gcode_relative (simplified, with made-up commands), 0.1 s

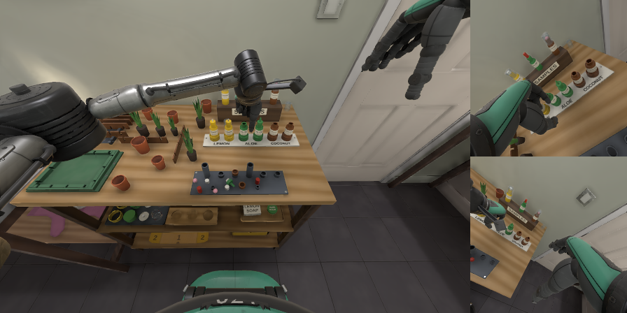R 425 -275 349, 0 -1 -100, 100 0 0, 96, tips 15 -12 123, 21 106 124, 4 106 125, -13 107 122, -28 104 102. L 557 -55 147, 0 -1 -100, -100 9 0, 18, tips 15 -23 124, 15 -71 126, 7 -43 72, -10 -41 64, -22 -39 58. Base. Head 0 42. Camera 132 0 464, 66 0 -75, 0 -100 0

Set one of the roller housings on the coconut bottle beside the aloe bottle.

T2 G91 G1 X-18.0 Y9.6 Z-5.3 A-0.1 B-0.1 C3.8 S18.5
T2 M100 (ring) 0.0 -1.5 1.2
